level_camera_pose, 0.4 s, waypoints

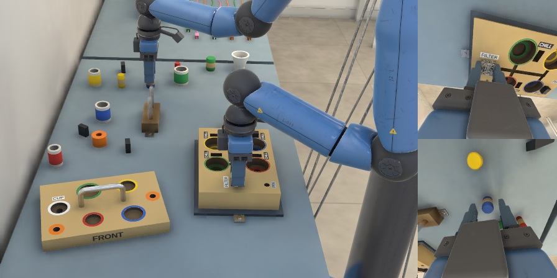R -148 783 1510, 0 100 0, -2 0 100, 50. L 93 752 980, 3 100 2, -2 -2 100, 29. Base. Camera 827, 2 56 83, 100 -4 0
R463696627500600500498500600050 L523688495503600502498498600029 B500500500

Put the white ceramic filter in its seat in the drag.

L524690495501600500498500600001
